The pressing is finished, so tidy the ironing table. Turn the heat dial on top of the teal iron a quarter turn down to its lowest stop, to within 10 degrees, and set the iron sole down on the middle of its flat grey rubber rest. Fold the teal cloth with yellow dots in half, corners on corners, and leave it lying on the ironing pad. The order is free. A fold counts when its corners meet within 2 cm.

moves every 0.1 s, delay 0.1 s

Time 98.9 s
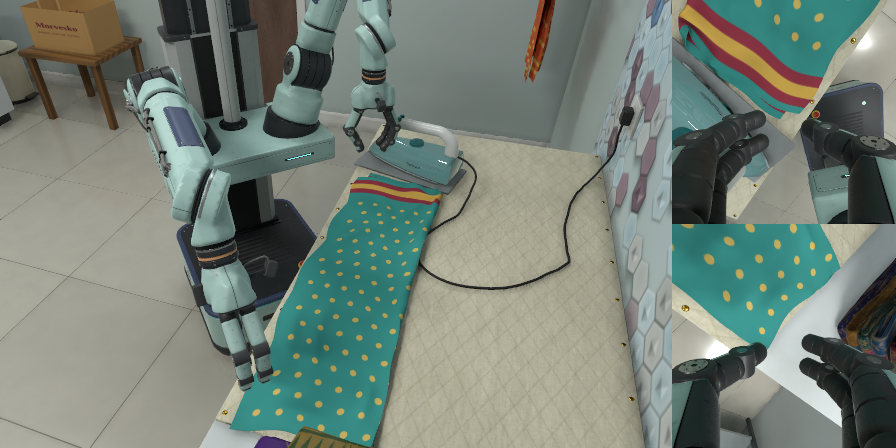C539 R470671368520589459542454421038t500469677i515529678m485530678e417605476 L526670546500600500402501479038t500531677i515470678m485471678e516547617

R508518492496498500500 L506513491500519500500
R507517493496499500500 L506513491500519500500
R506516494497499500500 L506514491500519500500
R505516496 L507514491499519500500
R503516497 L507513491499519500500
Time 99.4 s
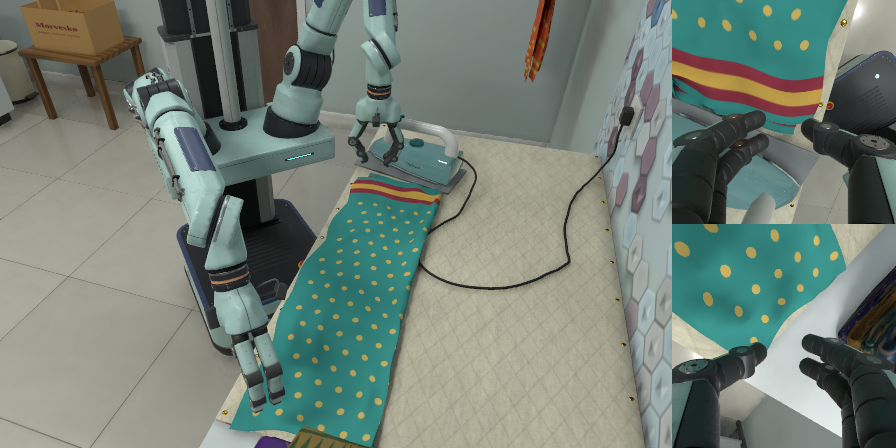C539 R473680364521587455544451425038t500469677i515529678m485530678e419611475 L529677542500600500401500514038t500531677i515470678m485471678e520549608

R502514498501500500500 L506513491500519500500
R500512499 L505514492500517499500
R500511500 L505516493500515499500
R500509501 L503518496499509500500
R500507500 L501520498
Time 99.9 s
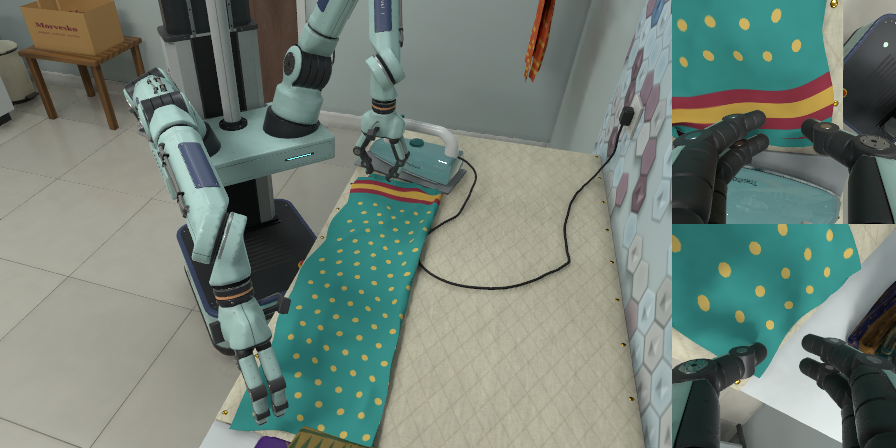C539 R474686364521587456544451425038t500469677i515529678m485530678e420615474 L532686537500600500409500541038t500531677i515470678m485471678e525553599

R499506499 L500518500
R499506500 L500514501500500500500
R500505500 L500509501
R501503500 L500506500
L500503500
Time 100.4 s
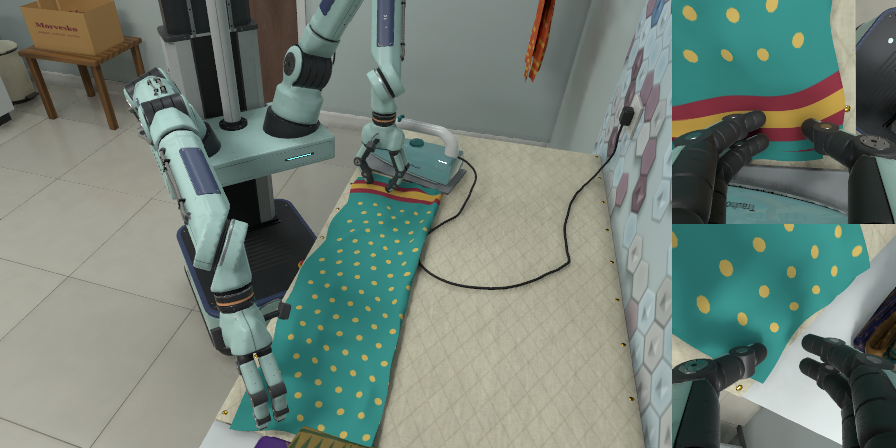C539 R473689364521587456544451425038t500469676i515529678m485530678e419616473 L532692538500600500409500541038t500531676i515470678m485471678e527555595

hold
R500501500
hold
Li500501500
R501501500t500499501 L501502500t500499500
R501502501 L502502501
R502503502t500498501 L505503502
R503503504 L508503503
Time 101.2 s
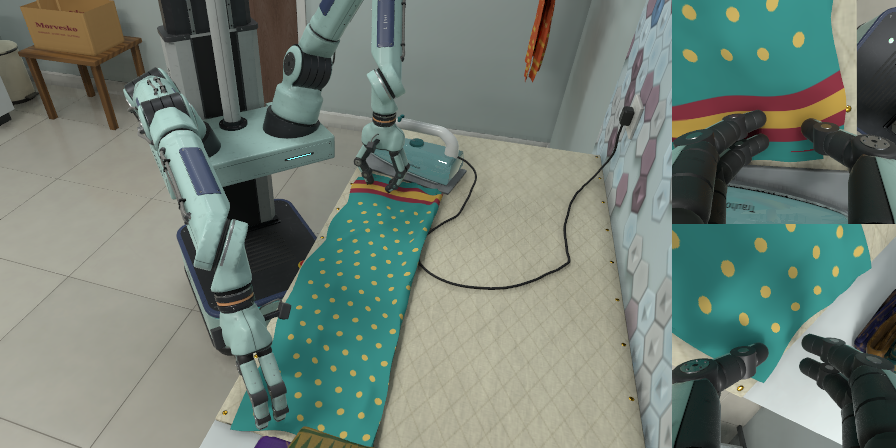C539 R473689364521587456544451425036t500471676i515529678m485530678e419615474 L533692538500600500409500541038t500532676i515471678m485471678e528555595

R505503506 L510503505m500499501
R506503509501500500500t500496501 L511503506m500498501
R506503510 L512503507i500499500
R507502510t500495501 L513503507m500496501
R507502510t500494501 L513503507t500499501i500498501
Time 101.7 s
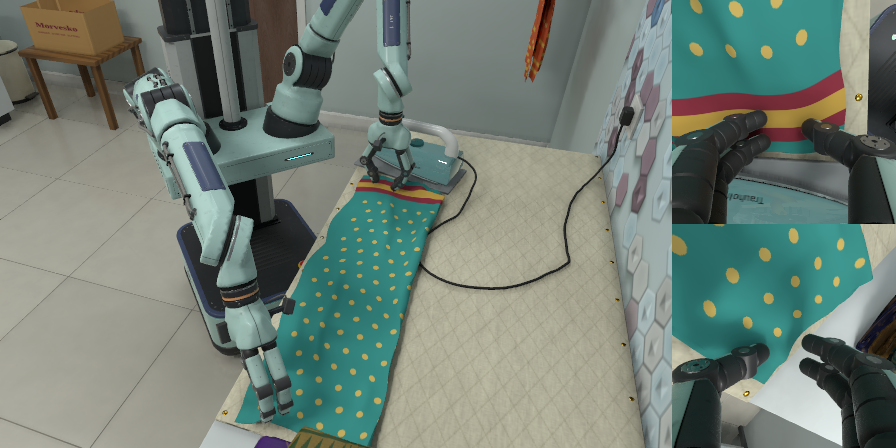C539 R476689369521587456544452424036t500471676i515529678m485530678e420611476 L538692541500600500409500541037t500531676i515472678m485473677e529555597

R507502510t500494501 L512502506t500498501
R505503508t500494501 L510503505m500495502
Rt500493502 Lt500498500
R502503502 L503503502
Li500499500m500496501
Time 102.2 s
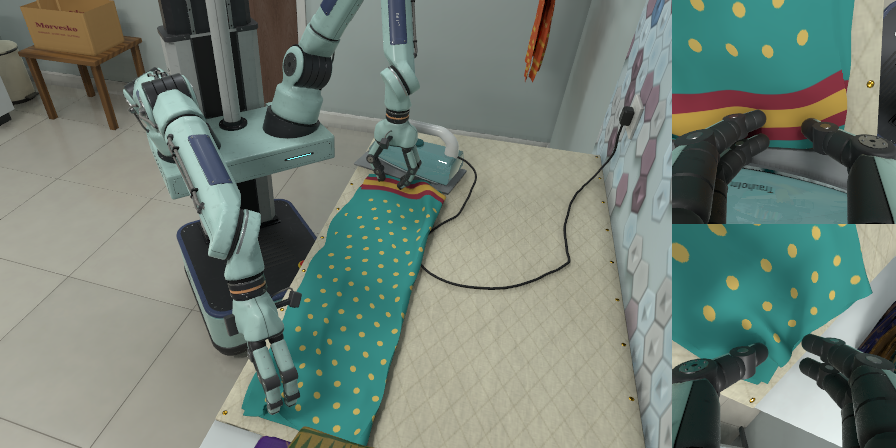C539 R477689371521587456544452425037t500470676i515529678m485530678e421608477 L541692542500600500409500541038t500531677i515470678m485471678e529555598

hold
Lt500498499m500495501
Rt500493502
hold
R501504502
R500504503
R500504505
R499504505 Lm500495502
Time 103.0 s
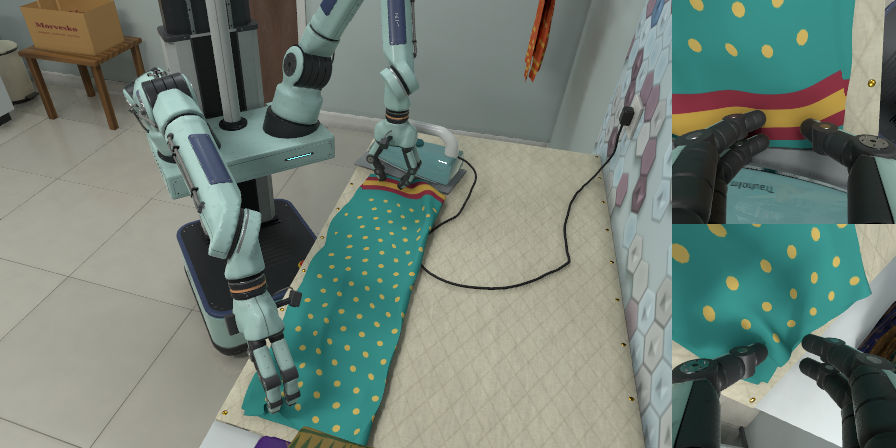C539 R477689372521587456544452425037t500470677i515529678m485530678e421606478 L541692542501600500409501541037t500530676i515470678m485471678e529555598

R499504505
R499504505 Lm500494502
R499504505t500492501
R499504504t500491501 Lt500500499
Lt500501500
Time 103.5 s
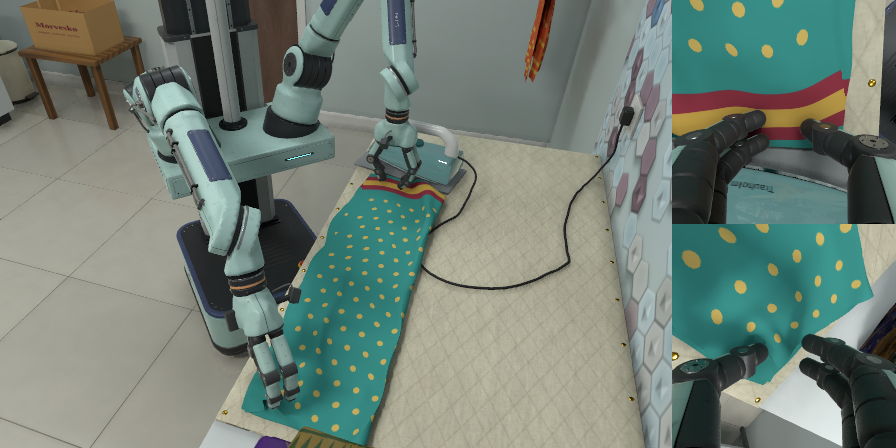C539 R477689374521587456544451425037t500470676i515529678m485530678e420604478 L541692542501600500409501541037t500530676i515470678m485471678e529555598

Rt500491502 Li500500499
hold
Lm500493502
R500502501 L501500502
R500497501 L501495501i500500501
R499488502t500492502 L499486500
R498478502 L496476499m500496500
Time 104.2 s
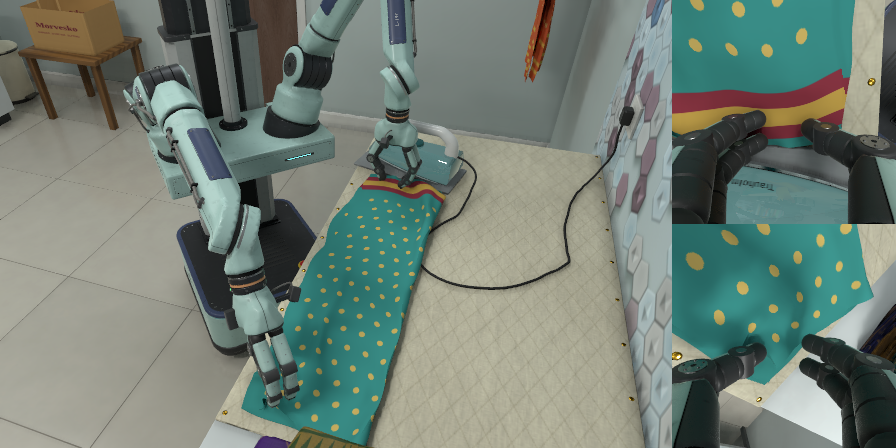C539 R477687374521588457544452424044t500463678i515529678m485530678e420602479 L541690542500600500409500541041t500531676i515470678m485466680e528554600

R497467504501499501500t500502500 L491465498m500503499
R495460507503499502500t500506499 L487458499m500505498
R494455509504500502500t500507498 L484454499m500505499
R493453510505500502500 L482452499
R494453511505500501500 L482451498
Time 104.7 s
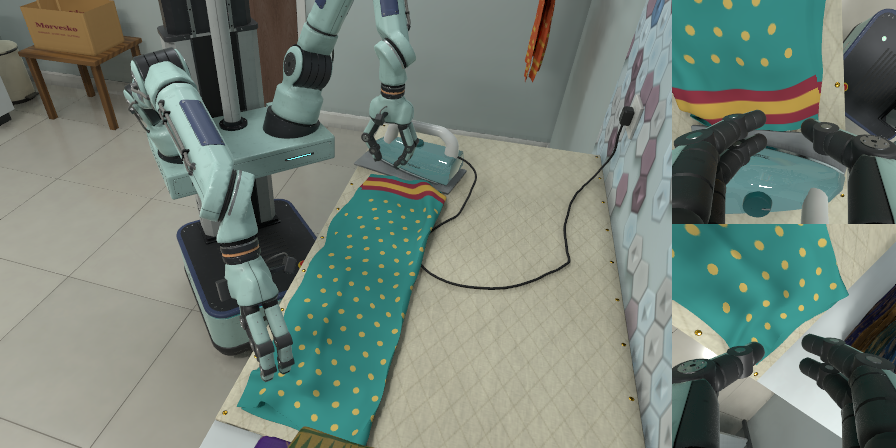C539 R474669377519590460546456423039t500468677i515529678m485530678e418594482 L535670542501600499409501541039t500531676i515470678m485469678e518548614

R494453511504499502500t500501500 L482451498
R494457510504499502500 L484456499
R495466508504500501500 L487465499
R497479504503500501500 L492478499
R498491502 L496490499
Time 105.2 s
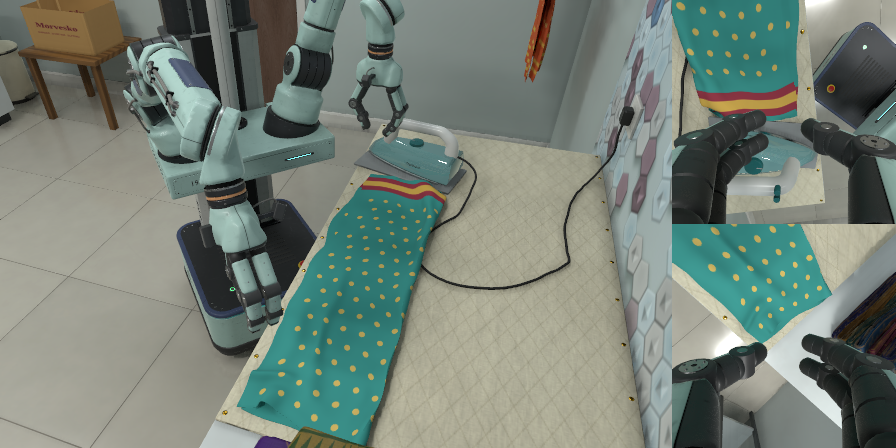C539 R471646382517593467547462420038t500469676i515529678m485530678e418592484 L527648541501600499409501541038t500531676i515470678m485470678e512546623

hold
hold
R500500500
L501502500
L504511498
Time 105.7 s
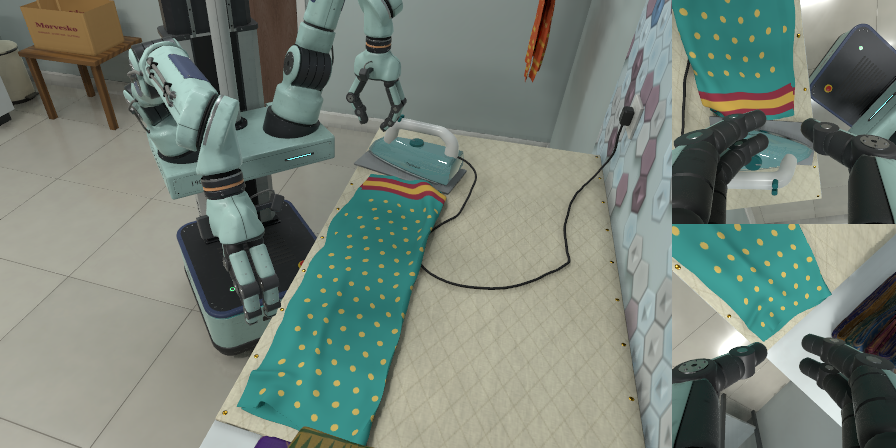C539 R471646383517593467548463420038t500469676i515529678m485530678e418592484 L527647541500600500409500541038t500531676i515470678m485470678e512547623

L509523495500498500500
L514536491500497500500
L518544488500497500500
L520547488500497500500
L520548488499496500500
